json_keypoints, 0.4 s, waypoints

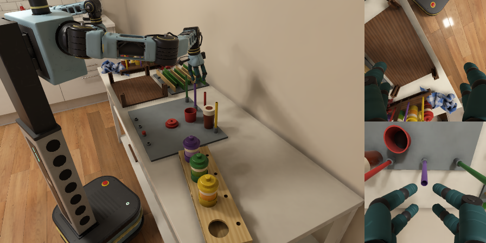R 575 -316 193, 13 -5 -99, 38 92 0, 22, tips 19 -19 131, 19 19 131, -19 19 131, -19 -19 131. L 395 234 296, 4 3 -100, -62 78 0, 112, tips 19 66 131, 19 -66 131, -19 -66 131, -19 66 131. Base. Camera -314 -1065 707, 59 59 -55, 68 -73 -5
{"right": {"points": [559.3, -309.3, 311.9, 566.6, -334.9, 193.0, 582.7, -296.2, 193.0], "thumb": [18.6, -19.2, 131.5], "index": [18.6, 18.9, 131.1], "middle": [-18.6, 19.2, 131.1], "ring": [-18.6, -19.1, 131.0]}, "left": {"points": [390.9, 230.4, 416.3, 354.3, 285.5, 296.5, 436.2, 182.3, 296.5], "thumb": [18.5, 66.1, 131.0], "index": [18.6, -66.1, 131.0], "middle": [-18.6, -66.1, 131.0], "ring": [-18.6, 66.1, 131.0]}, "base": [0.0, 0.0, 0.000]}

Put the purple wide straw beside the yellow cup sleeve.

{"right": {"points": [557.7, -310.0, 281.9, 565.0, -335.8, 163.0, 581.3, -296.7, 163.1], "thumb": [18.6, -19.1, 131.5], "index": [18.6, 19.0, 131.3], "middle": [-18.6, 18.9, 131.2], "ring": [-18.6, -18.9, 131.2]}, "left": {"points": [390.7, 230.2, 416.5, 354.2, 285.3, 296.6, 436.1, 182.2, 296.6]}, "base": [0.0, -0.1, 0.000]}
